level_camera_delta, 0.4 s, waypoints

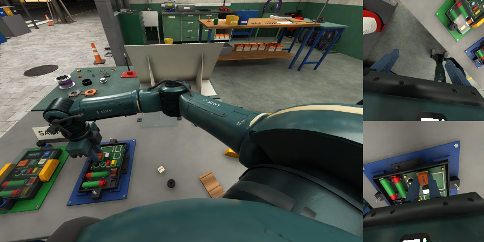R -313 438 273, 0 100 0, -12 0 99, 21. L -568 241 -16, 0 100 0, 80 0 60, 110. Base. Head -37 44. Camera 479, 0 69 72, 100 0 0

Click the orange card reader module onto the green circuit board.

R501518500500500499479 L499501501500500500500 B500500500
